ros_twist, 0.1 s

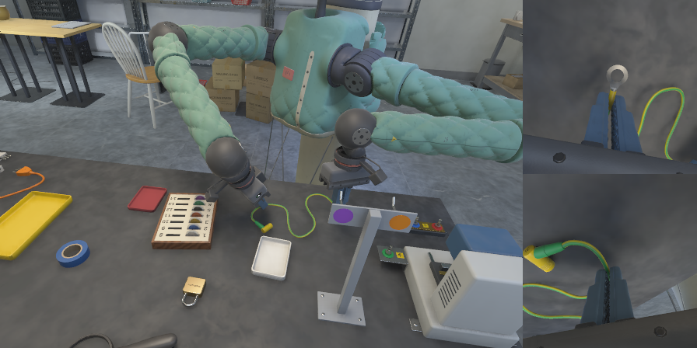R 635 338 32, -49 5 -87, -11 -99 1, 3. L 522 498 66, 6 5 -100, 91 -40 4, 6. Camera 1054 768 560, -56 -59 -58, -74 67 4

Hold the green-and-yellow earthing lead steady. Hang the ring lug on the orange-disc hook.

right_twist: {linear: {x: -0.048, y: 0.058, z: 0.024}, angular: {x: 0.00, y: 0.00, z: 0.00}}
right_gripper: {position: 0.000}
left_twist: {linear: {x: 0.033, y: 0.103, z: 0.153}, angular: {x: 0.48, y: -0.52, z: -0.15}}
left_gripper: {position: 0.000}
